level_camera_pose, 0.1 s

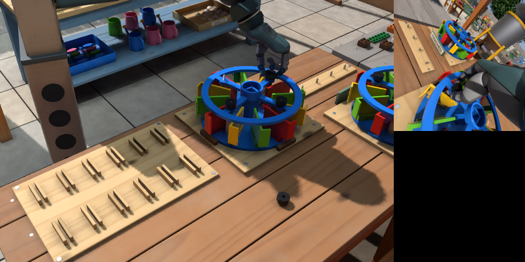R 193 575 933, 1 100 0, 90 0 -44, 11, tips 13 28 125, 19 63 126, 6 44 77. Base. Camera 680, 0 64 77, 100 0 0
R548644483501600500590500456011t500500500i500500500m500500500 B500500500

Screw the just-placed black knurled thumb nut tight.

R548644483501600500590500456000t506508497i497493498m500500499
